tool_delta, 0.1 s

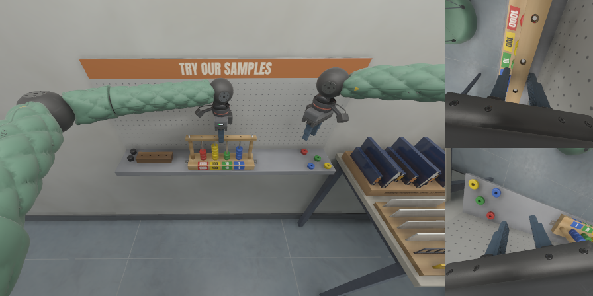R 338 455 540, 0 100 0, -82 0 -57, 38. L -6 508 589, 0 100 0, 0 0 100, 31. Base. Head 0 44. Camera 671, 0 70 72, 100 0 0

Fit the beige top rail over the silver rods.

R500500500 L500500500500500500517 B500500500 E501500
